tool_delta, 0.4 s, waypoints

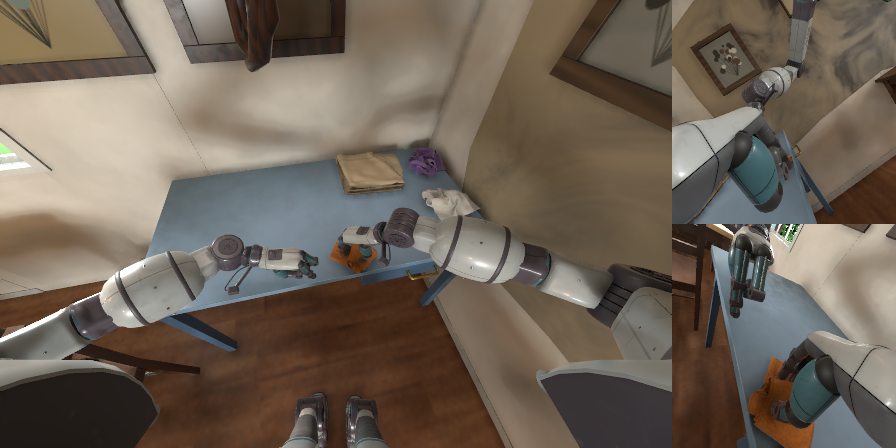R 64 694 403, -1 100 1, -85 -2 53, 39, tips 21 28 153, 30 88 155, 6 88 154. L -79 661 314, 56 83 4, -83 56 -6, 0, tips 30 -54 100, 26 -59 153, 8 -55 93. Base. Head 0 52. Camera 1542, 0 79 61, 100 0 0

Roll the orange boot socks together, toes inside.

R499503496480500499508t500496500i500504500m500503500 L500500501500500499500t500499500i500500500m500500500 B500500500 E501500
